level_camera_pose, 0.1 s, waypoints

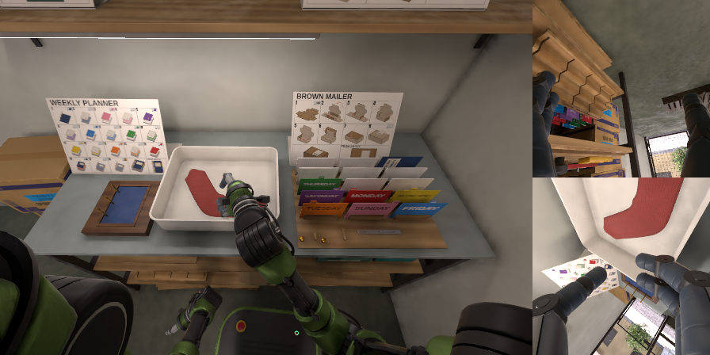R -123 519 336, -49 66 57, 2 66 -75, 30, tips 0 -24 145, 12 23 147, -12 23 147. L -350 1062 89, -48 87 14, -52 -16 -84, 126, tips 0 75 145, 12 -74 147, -12 -74 147. Base. Head 6 53. Camera 1522, 0 80 61, 100 0 0
R469630334451566557502566425030t500500500i500500500m500500500 L412765272452587514448484416126t500500500i500500500m500500500 B500500500 E500500

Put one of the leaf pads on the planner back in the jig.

R466634332467585542505546411030 L412766272452586513449484416126 E495498
